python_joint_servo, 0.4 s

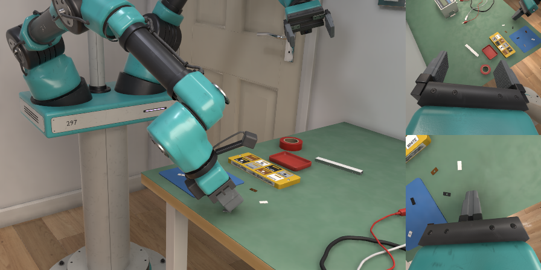R joints -5 67 58 22 43 98, 820 -85 22, 21 58 -79, 94 -35 -1, 0. L joints 13 15 107 66 23 57, 604 338 299, 76 -39 -52, -58 -77 -27, 94. Camera 1426 -602 442, -76 55 -34, 58 81 3
right.servo_j([-0.080, 1.175, 1.013, 0.380, 0.751, 1.718])
right.gripper.move(0.000)
left.servo_j([0.228, 0.254, 1.873, 1.153, 0.402, 0.991])
left.gripper.move(0.094)

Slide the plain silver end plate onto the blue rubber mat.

right.servo_j([-0.094, 1.114, 1.185, 0.383, 0.515, 1.879])
right.gripper.move(0.001)
